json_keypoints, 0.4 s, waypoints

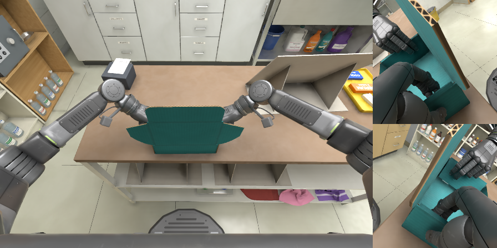R 397 -109 889, -15 14 -98, -12 98 15, 4, tips 13 36 124, 23 56 126, 6 55 123, -10 44 55, -22 42 51. L 396 111 891, -14 -9 -99, 13 99 -11, 15, tips 17 -32 123, 24 -63 125, 6 -62 124, -10 -43 58, -22 -41 53. Base. Head 0 55. Camera 64 0 1453, 57 0 -82, 0 -100 0
{"right": {"points": [414.8, -125.0, 1006.5, 398.6, -120.7, 887.1, 395.6, -96.8, 890.8], "thumb": [13.0, 36.1, 124.3], "index": [23.1, 56.2, 125.6], "middle": [5.7, 54.8, 123.0], "ring": [-10.3, 43.8, 55.4], "little": [-21.9, 41.7, 50.9]}, "left": {"points": [413.1, 121.6, 1009.5, 398.4, 128.1, 889.3, 393.9, 93.2, 893.1], "thumb": [16.8, -32.0, 123.3], "index": [23.8, -63.1, 124.9], "middle": [5.9, -61.7, 123.9], "ring": [-9.9, -43.1, 57.7], "little": [-21.7, -40.8, 53.0]}, "base": [0.0, 0.0, 0.000], "head": [0.000, 0.960]}

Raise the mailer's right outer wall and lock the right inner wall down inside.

{"right": {"points": [416.0, -126.2, 1005.9, 398.5, -119.0, 887.0, 395.9, -98.6, 890.4], "thumb": [14.9, 62.7, 113.3], "index": [20.5, 41.3, 119.0], "middle": [5.3, 47.4, 119.1], "ring": [-10.5, 43.1, 55.4], "little": [-21.4, 41.8, 51.0]}, "left": {"points": [417.3, 152.3, 1009.8, 397.4, 126.4, 893.9, 394.9, 106.8, 900.5], "thumb": [18.4, -60.9, 111.3], "index": [21.2, -48.3, 119.6], "middle": [5.5, -50.6, 119.9], "ring": [-9.9, -41.9, 57.5], "little": [-21.2, -41.3, 52.0]}}
